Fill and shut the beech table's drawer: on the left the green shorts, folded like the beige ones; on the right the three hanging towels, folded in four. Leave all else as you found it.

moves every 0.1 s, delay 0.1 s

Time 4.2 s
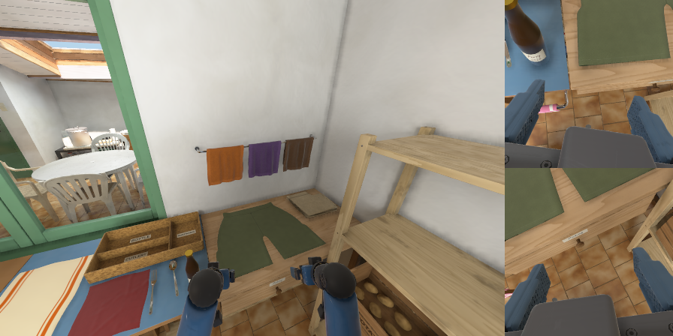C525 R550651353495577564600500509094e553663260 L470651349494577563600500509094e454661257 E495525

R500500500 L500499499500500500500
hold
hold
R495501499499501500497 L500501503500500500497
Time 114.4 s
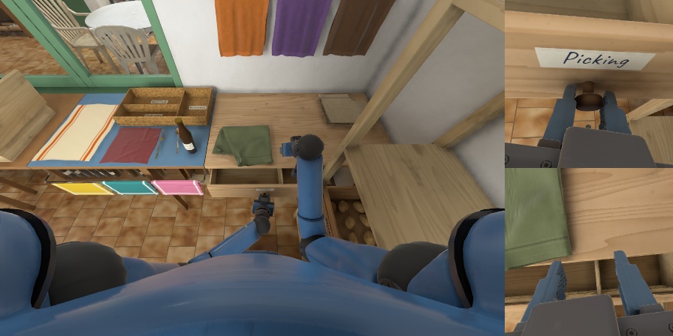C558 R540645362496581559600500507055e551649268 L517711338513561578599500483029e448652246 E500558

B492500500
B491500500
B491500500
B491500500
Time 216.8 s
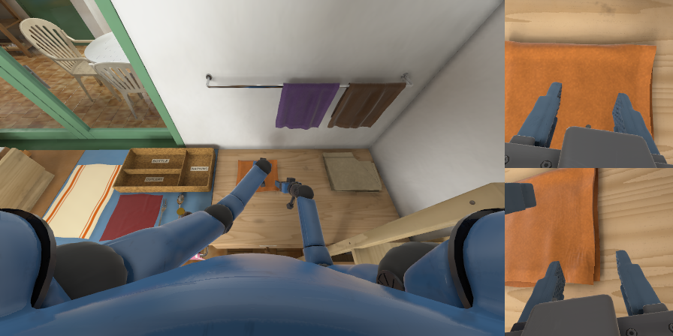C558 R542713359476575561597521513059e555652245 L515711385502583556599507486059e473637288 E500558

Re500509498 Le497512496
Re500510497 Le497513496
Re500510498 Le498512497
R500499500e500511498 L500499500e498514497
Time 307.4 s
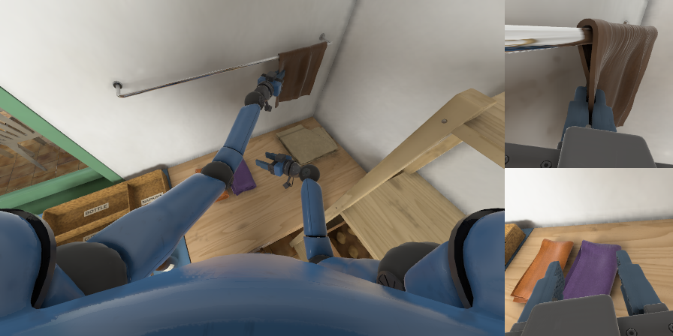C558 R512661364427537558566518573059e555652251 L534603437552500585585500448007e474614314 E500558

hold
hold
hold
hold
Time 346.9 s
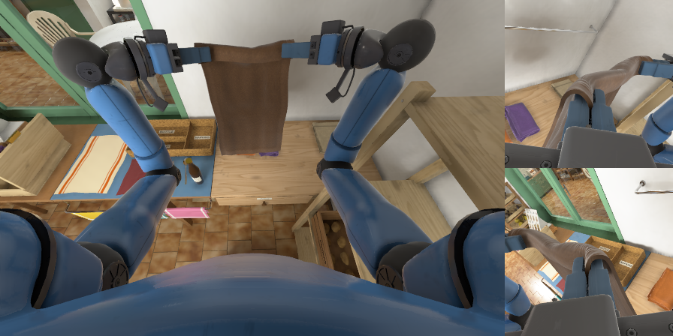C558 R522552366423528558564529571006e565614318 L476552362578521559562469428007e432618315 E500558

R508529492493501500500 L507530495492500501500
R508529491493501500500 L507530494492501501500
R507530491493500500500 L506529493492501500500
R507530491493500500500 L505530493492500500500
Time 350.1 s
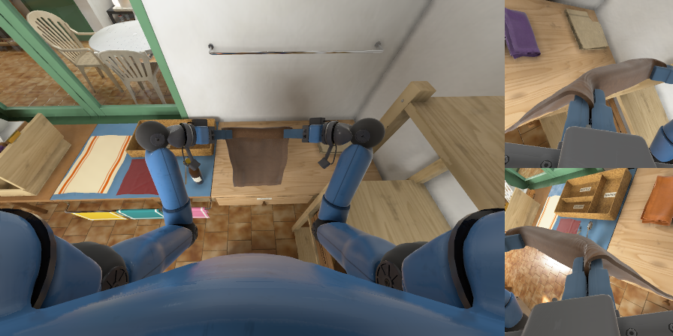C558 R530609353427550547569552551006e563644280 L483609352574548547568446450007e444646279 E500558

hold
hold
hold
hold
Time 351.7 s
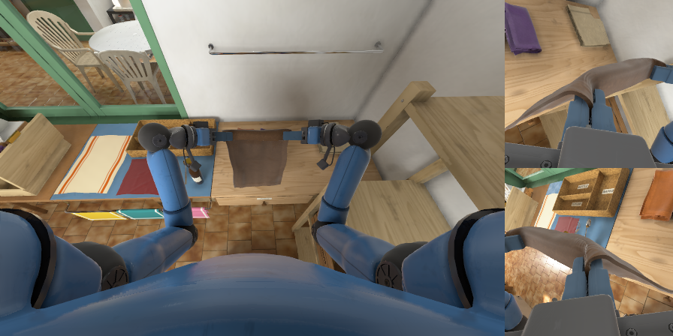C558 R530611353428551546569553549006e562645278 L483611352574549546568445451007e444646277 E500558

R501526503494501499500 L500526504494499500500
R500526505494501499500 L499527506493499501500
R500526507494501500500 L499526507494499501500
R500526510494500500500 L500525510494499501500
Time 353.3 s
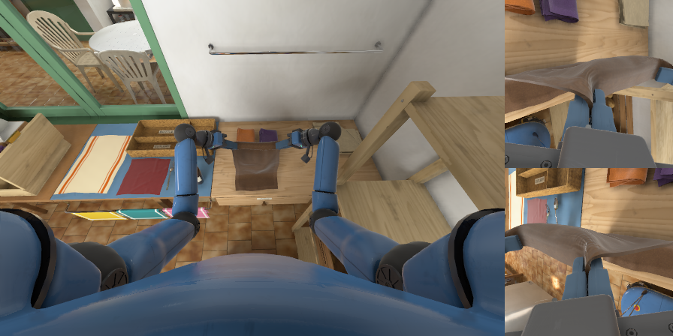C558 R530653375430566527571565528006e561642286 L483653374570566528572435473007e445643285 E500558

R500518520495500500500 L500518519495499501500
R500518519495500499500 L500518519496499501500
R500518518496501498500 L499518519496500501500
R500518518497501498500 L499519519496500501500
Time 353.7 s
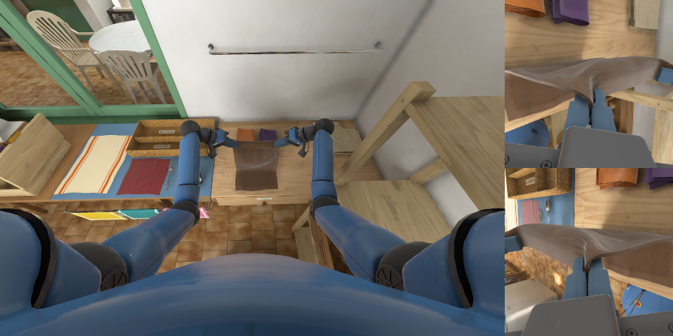C558 R530662385430568521571566522006e561636295 L483662384569568523572434480007e445639293 E500558

R501519519497501499500 L500519519497499501500
R501520519496501499500 L500519519497499501500
R501519518496501498500 L500519518497499502500
R500517517 L499517516497499502500
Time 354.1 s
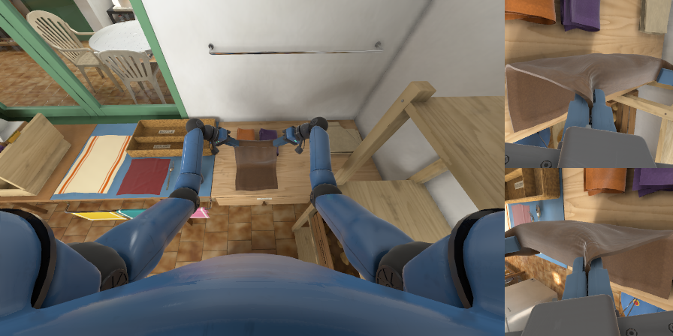C558 R530670392431570518572566519006e562630304 L483670392568570520573434483007e445632302 E500558

R500515514498500499500 L499515514497499501500
R500511510498500499500 L499511510
R500507507 L500507506499500501500
R500503503499501499500 L500503503
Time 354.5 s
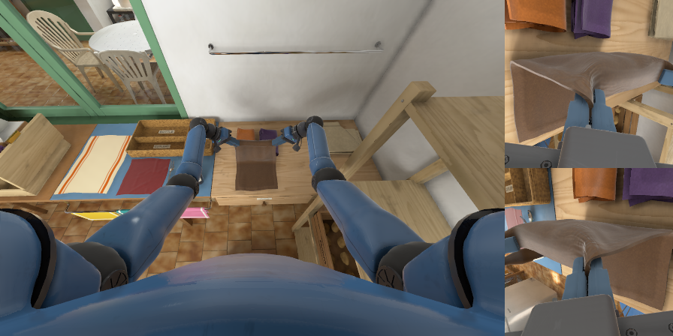C558 R530678400432572515574566515006e562621313 L483678399567572517574434487007e445625310 E500558

R501500500
hold
hold
hold
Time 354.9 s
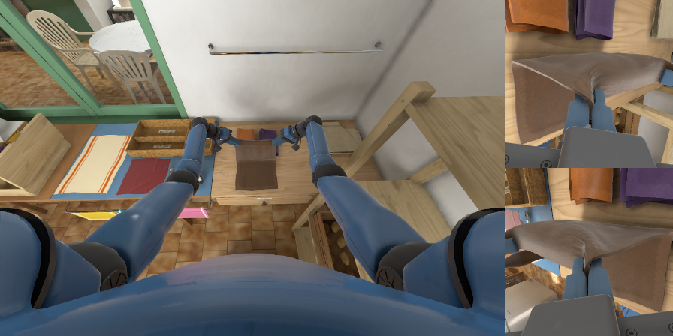C558 R530679401433573515574565514006e562619314 L483679400567573516575435487007e445623312 E500558

hold
hold
R500503501 L500503500
R500507502499499500500 L500507500499499500500
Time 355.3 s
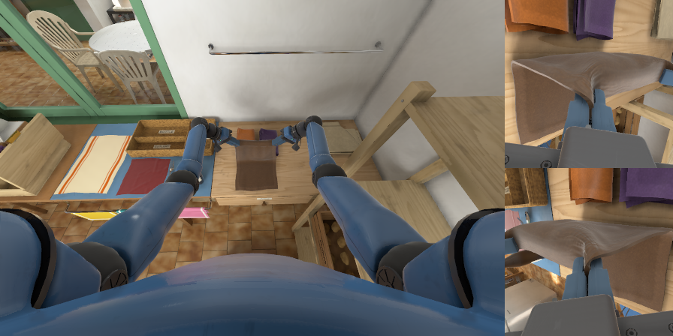C558 R530679401433573515574565514006e562619314 L483679400567573516575435487007e445623312 E500558

R500510502498499500500 L500510500498499500500
R500512502497500500500 L499512500497499500500
R500514497497500499500 L499514498497499500500
R501514492497500498500 L500515494497499501500
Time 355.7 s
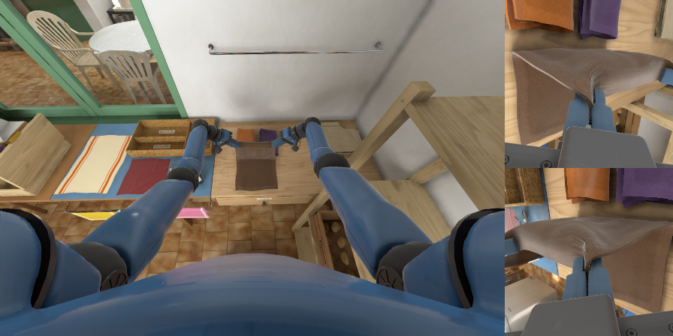C558 R530683402432573512574566513006e562609321 L483683400566573515575434490007e445621314 E500558

R501516486497500498500 L500515486497500502500
R500513482497500498500 L500513480497500502500
R500514478497501499500 L500513477497500501500
R500513477497501499500 L500513478497499501500
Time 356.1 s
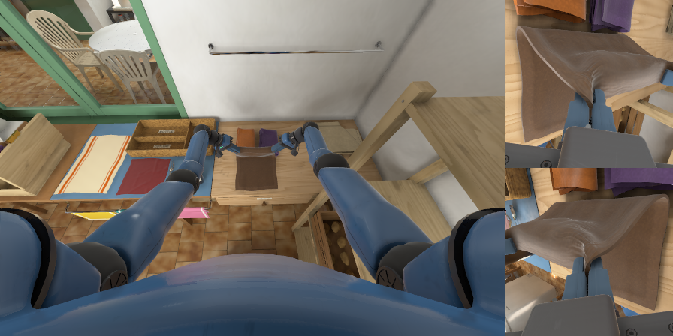C558 R530690396435575508576565511006e562614317 L483690395565575512576435493007e446624311 E500558

R500514478497500498500 L500514480497499502500
R500514481498500497500 L500514481498500503500
R501515483499500497500 L500515482498500503500
R501515483499500497500 L501515482498500502500
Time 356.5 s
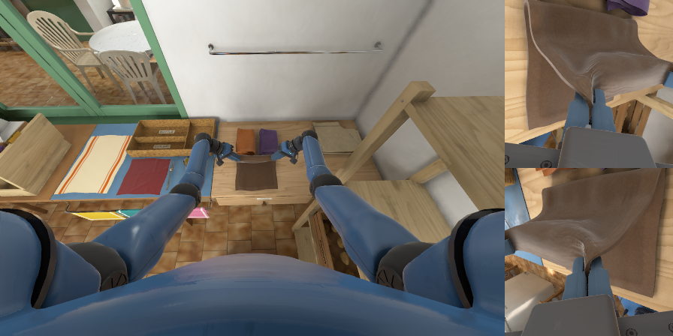C558 R530696387437577506578563508006e560626308 L483696386563577509578437496007e446631303 E500558

R500514482498500497500 L501515482498500503500
R500515482498501497500 L500514482499500503500
R501515482499501497500 L500514483499500503500
R501515483 L500516483499500503500
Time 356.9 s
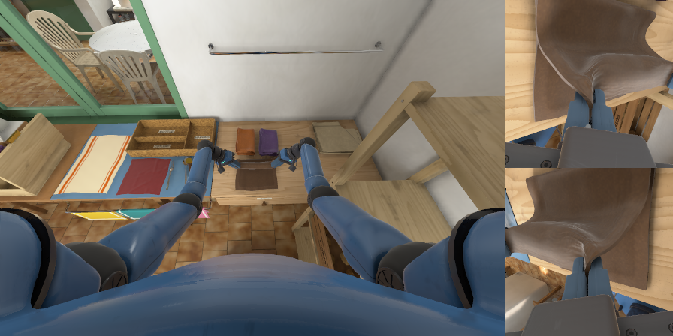C558 R530703379440580505580559506006e559633300 L483703378559580507580441497007e447636296 E500558

R500516484500500498500 L501516484500499502500
R500516485500500497500 L501516485500499502500
R500516484500500497500 L500517484500500503500
R501517485500500497500 L500516485500500503500
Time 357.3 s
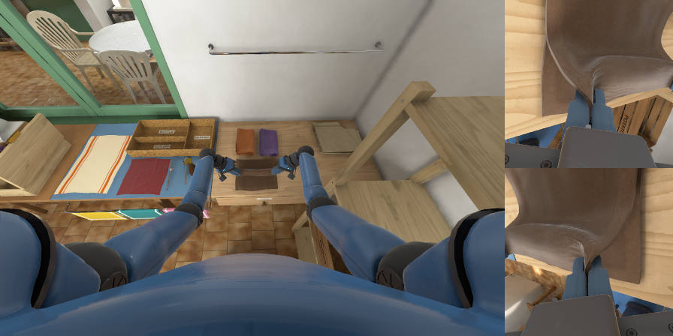C558 R530710372443582504582556506006e558638293 L483710371556582507583444498007e448640290 E500558

R501516486 L500515486500500502500
R500514488500500498500 L500514488500500502500
R500511491 L500512491
R500509493 L500509493
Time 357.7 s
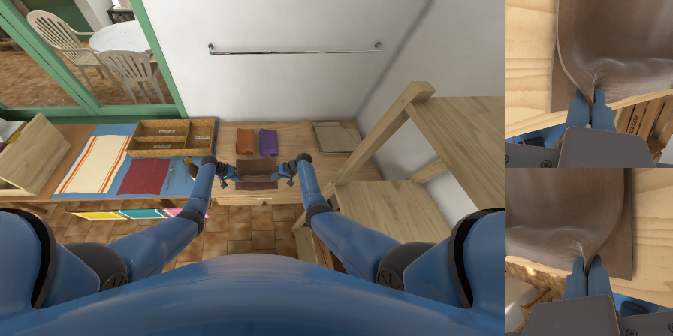C558 R531717366446584505584554506006e558641288 L483717365553584507584447498007e449643285 E500558

R500507494499501499500 L500507494499500500500
R500508494498500499500 L500508494498499501500
R500510493498500500500 L499509493497499501500
R501510493498500500500 L500510492498500500500
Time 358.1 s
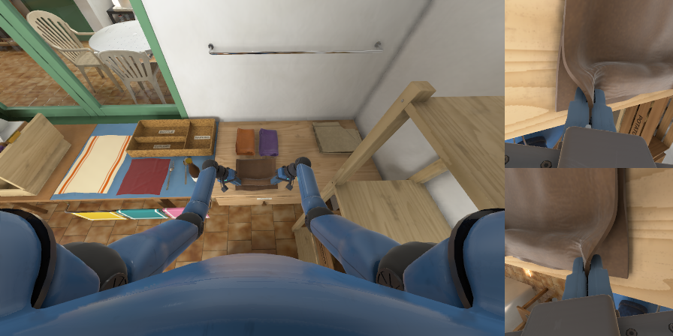C558 R530721363447585503585553505006e557641287 L483721362553585506585447499007e449644283 E500558

R501507494 L500508494
R500504496499500500510 L500504496499500500505
R500502498500500500506 L499501498
hold
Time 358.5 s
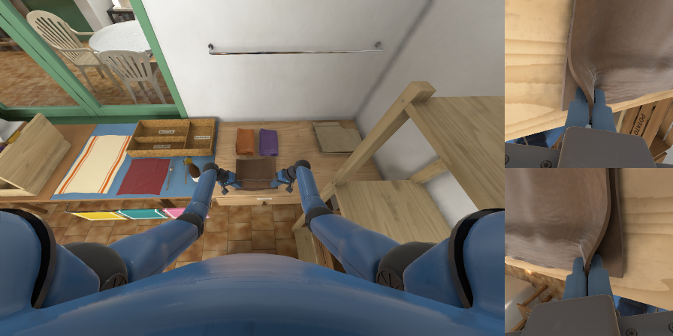C558 R531724361447585502585553504006e557641287 L483724360553585505585447500007e449644283 E500558

hold
hold
hold
R500500500500500500510 L501500500500500500510
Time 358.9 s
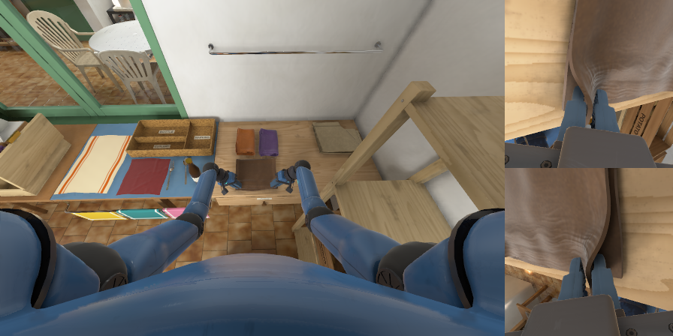C558 R531724361447585502585553504012e557642287 L483724359553585504585447501012e449644283 E500558

R499499500
R499499500500500500512 L501499500
R497498499 L502498500
R496497499 L504497499
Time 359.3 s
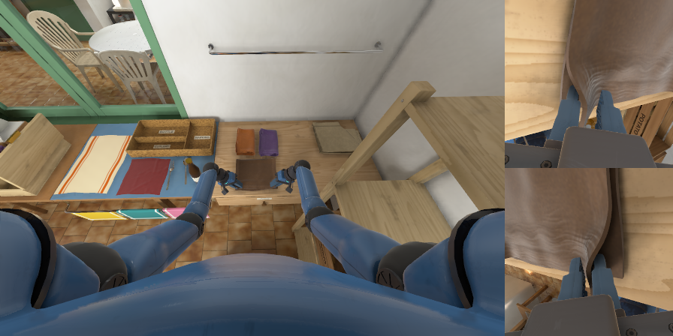C558 R530724361447585502585553504019e557642287 L483724359553585504585447501022e449644283 E500558

R498495499 L503495499
R501493499 L500493499500500500503
R504491500 L496491499
R508489500 L492489500
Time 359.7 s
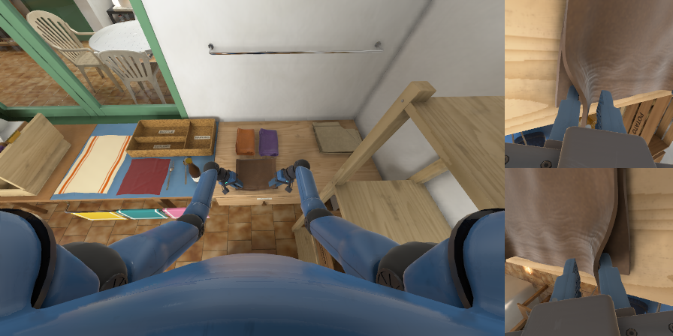C558 R530722360447585502585553504024e557642285 L484722359553585504585447501022e449644282 E500558

R511487500 L489487500
R513486500 L486486499
R515485499 L485485498
R516483499 L484483499
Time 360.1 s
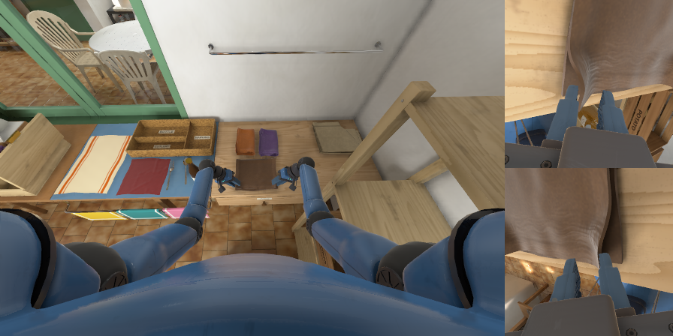C558 R534717361447585502585553504024e558643283 L479717359553585504585447501025e447645279 E500558

R513481499 L487481499
R509481500 L491481499
R505486500 L495486499
hold
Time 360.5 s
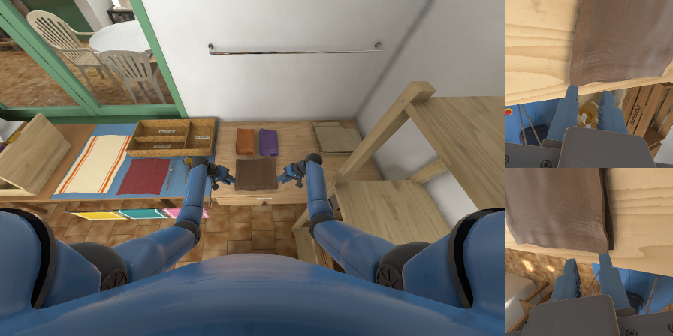C558 R540710360447585502585553504024e560644281 L474710359553585504585447501025e446646277 E500558

hold
hold
L501500501
R500500500501500499500 L502499502502500501500
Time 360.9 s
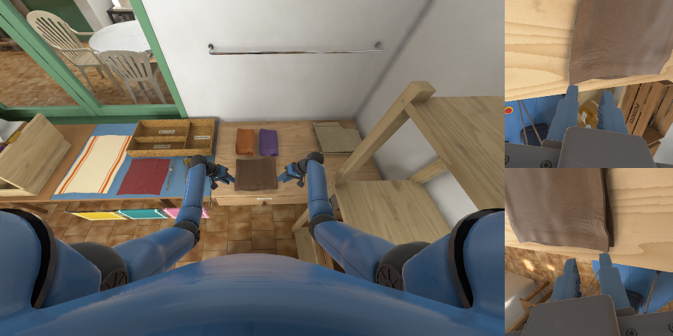C558 R540707360447585502585553504024e560644281 L473707358553585504585447501025e446646277 E500558

R501500501502501499503 L503498504503500502503
R501500501503502498500 L505497507504499504500
R502500502505502498506 L507497510505499505505
R502500503507502497500 L508497511506499506500
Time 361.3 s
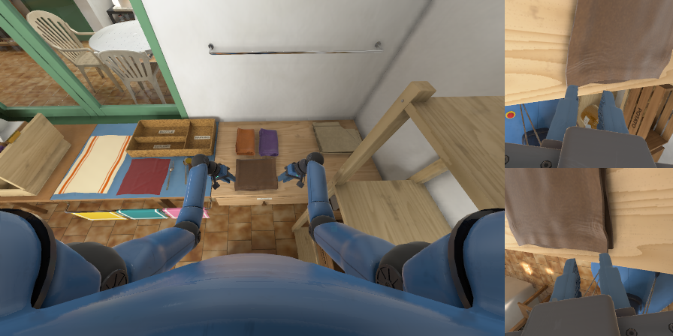C558 R541708361448586505586551504027e560645280 L475707361550586508587450499028e447646277 E500558

R502501503507503497503 L510496513507499507503
R501501502507503497500 L511496514508499508500
R501501502507503496500 L512497514508499508503
R501501502507503496500 L512497514508499508500
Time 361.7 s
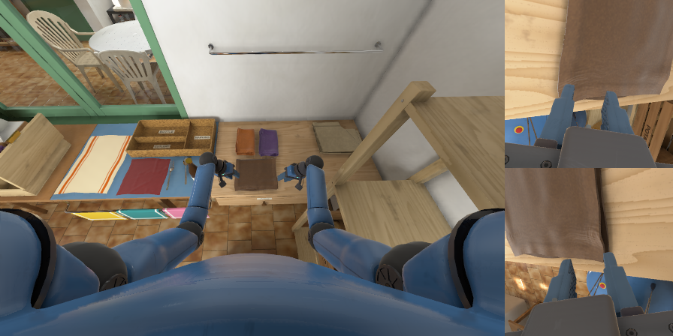C558 R541708362453587516588547506033e559647274 L479705366540590518591460496033e449647276 E500558

R501501502507502497505 L512498514508499507500
R502501502508502497500 L513498514507499507500
R501501502508503497503 L513499514507498508505
R501500502508503497500 L514499515508499507500
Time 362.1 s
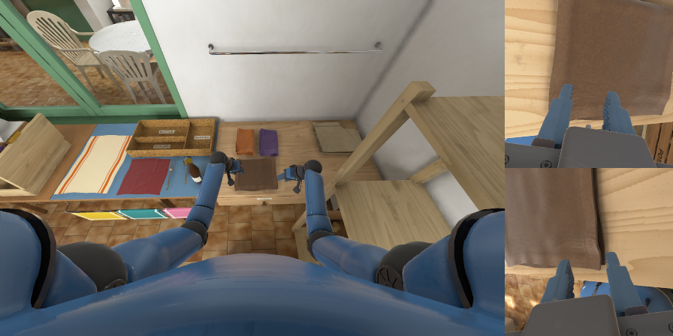C558 R542708363458587525590542507038e557649268 L484705372531591527595470493036e453646277 E500558

R501501501508502496503 L514499515507500507503
R500501500509501496500 L515499514507500506500
R499501500510501496500 L516500514507500505500
R498501499510501496500 L517501514506501505500
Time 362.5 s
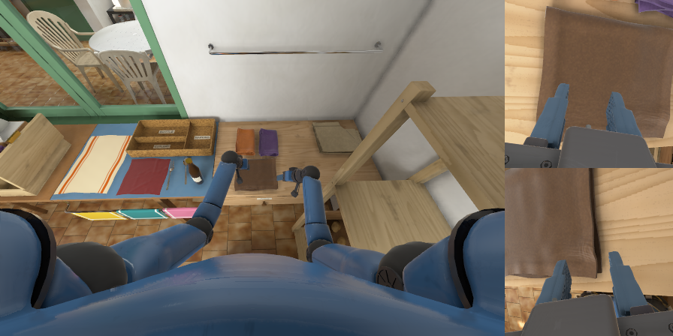C558 R542709363464585539593535510044e556650261 L491704379520590539598482492044e457645280 E500558

R498501498510501496505 L517502514506501506505
R497501496510501495500 L518502514506501506500
R496502496510501495500 L518503514506501505500
R496502496509501496500 L517502514506501505500
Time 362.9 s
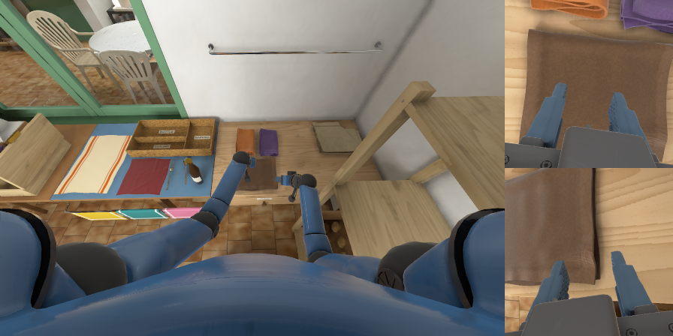C558 R541709363471580552596527513049e555652253 L499705385512588547599492489049e462642284 E500558

R497501496507501497503 L515502511505501504503
R498500497505500498500 L512502508503500503500
R498501498504500499500 L508501506502500502500
R499500499 L504500503
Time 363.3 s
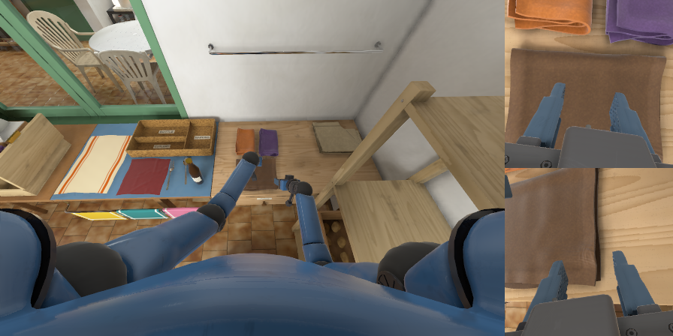C558 R540710361475575561597520515052e555652247 L505707390507585553599499488052e468638289 E500558

hold
hold
hold
hold
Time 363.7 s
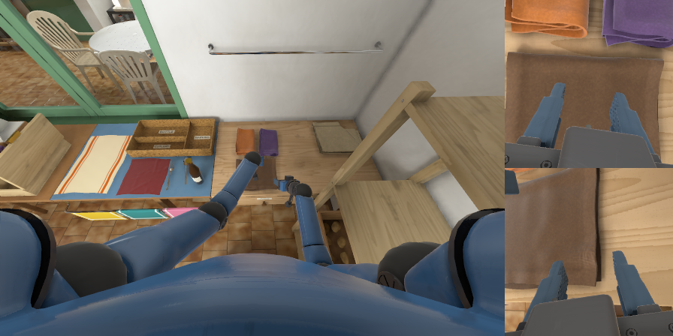C558 R540710361475574562597520515052e555652246 L506707391507584554599500488052e469637290 E500558

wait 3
Re500505499 Le499507498
Re500509498 Le499511497
Re500510498 L500499500e499512497
Re500509498 Le499511498
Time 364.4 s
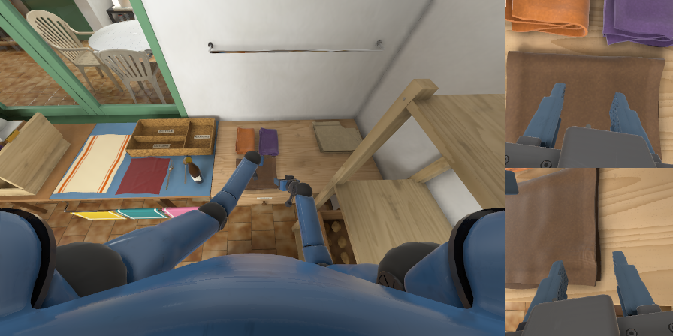C558 R540708361475574562597520515052e555652245 L506705391507584553599500487052e468638289 E500558

R500499500e500511498 Le499513497
Re500513498 Le499515497
Re500515498 Le499517497
Re500516499 Le499518498
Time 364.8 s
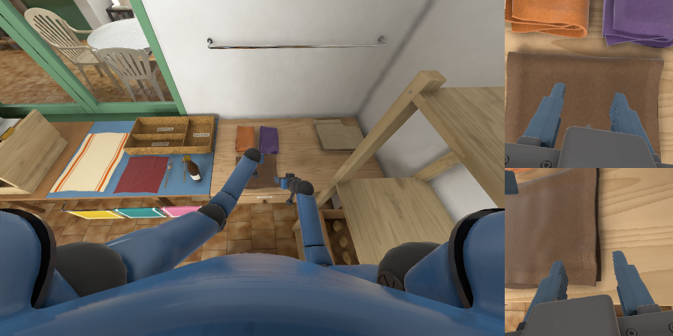C558 R540703361475574562597520515052e555652245 L506700391507584554599499488052e468638288 E500558

Re500517499 Le499519498
Re500518500 L500499500e500519498
Re500519500 Le500520499
Re500520501 Le500520499
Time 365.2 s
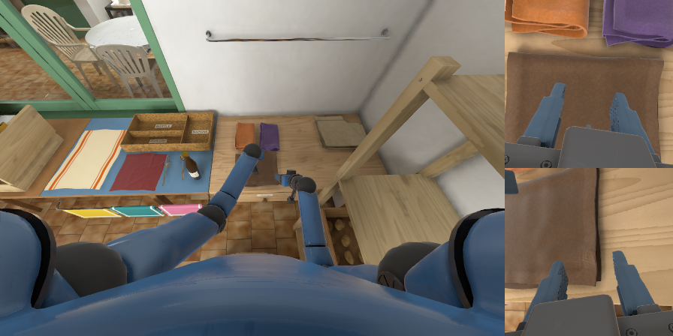C558 R540695361475574562597520515052e555652244 L506692391507584554599500488052e467639288 E500558

Re500520501 Le500520500
Re500520502 Le500520500
Re500520502 Le501520501
Re500520503 Le501519501
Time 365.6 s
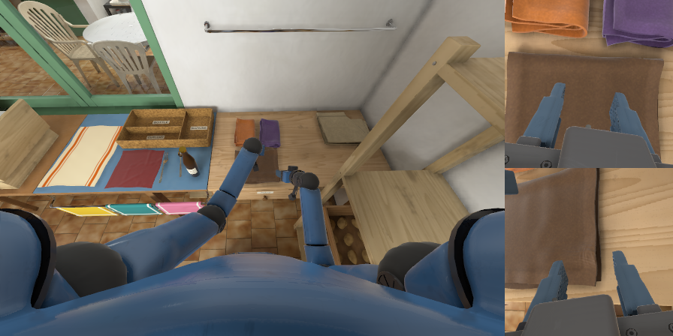C558 R540686361475574562597520515052e555652245 L506683391507584554599500487052e467639288 E500558

Re500520504 Le501519502
Re500520504 Le501519502
Re500520505 Le502518503
Re500520506 Le502518503
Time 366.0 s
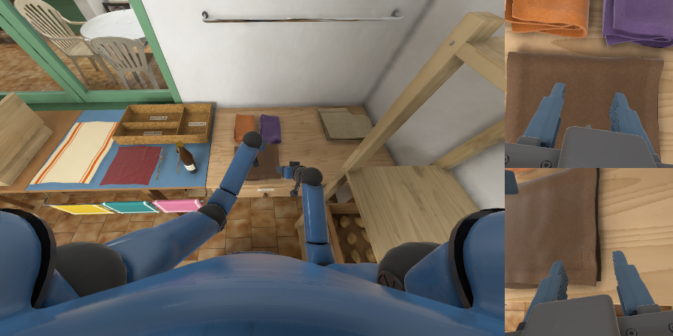C558 R540677361475574562597520515052e555652246 L506674391507584554599499488052e468638289 E500558

Re500520506 Le502518503
Re500520507 Le502518504
Re500520507 L500500500e502517504
Re500520508 Le502517504
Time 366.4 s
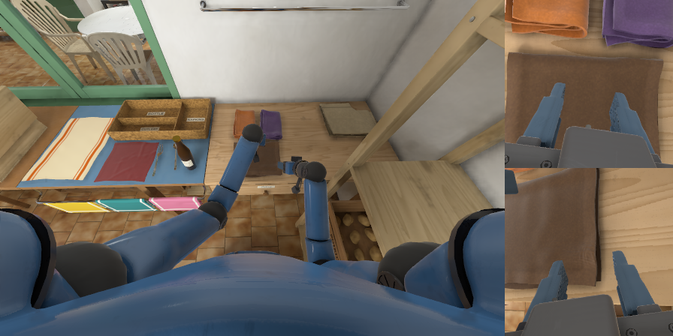C558 R540668361475574562597520515052e555652249 L506665391507584554599500487052e469637290 E500558

Re500520509 Le503517505
Re500520509 Le503517505
Re500518509 Le502515505
Re500514507 L500500500e502512504
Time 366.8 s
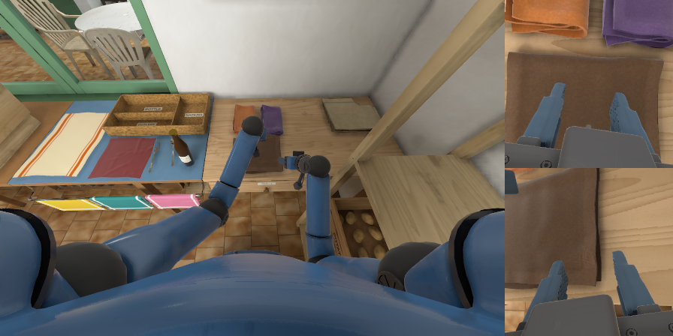C558 R540659361475574562597520515052e555652253 L506656391507584554599500488052e470635293 E500558

Re500511506 Le502509503
Re500509505 Le501507502
Re500507504 Le501506502
R500501500 L500501500
